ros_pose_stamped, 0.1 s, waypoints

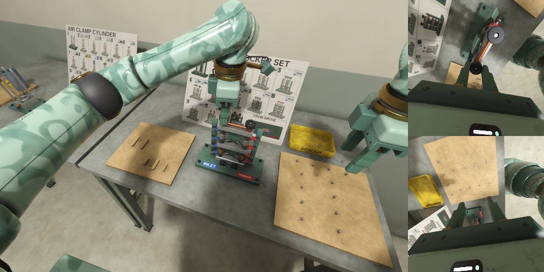R 444 -210 225, 0 0 -100, -100 7 0, 50. L 516 72 209, 0 1 -100, -99 -16 0, 27. Base. Camera 144 23 522, 66 19 -72, 27 -96 0
right_pose: {position: {x: 0.4439, y: -0.2098, z: 0.2254}, orientation: {x: 0.680, y: -0.733, z: 0.001, w: 0.001}}
right_gripper: {position: 0.0501}
left_pose: {position: {x: 0.5165, y: 0.0720, z: 0.2087}, orientation: {x: -0.762, y: 0.648, z: 0.001, w: 0.003}}
left_gripper: {position: 0.0267}
base: {forward: 0.0000, left: 0.0000, turn_left: 0.000}

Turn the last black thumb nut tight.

right_pose: {position: {x: 0.4445, y: -0.2109, z: 0.2248}, orientation: {x: 0.677, y: -0.736, z: 0.003, w: 0.004}}
left_pose: {position: {x: 0.5164, y: 0.0703, z: 0.2095}, orientation: {x: -0.925, y: 0.379, z: -0.001, w: -0.001}}
left_gripper: {position: 0.0337}
base: {forward: 0.0000, left: 0.0006, turn_left: 0.000}
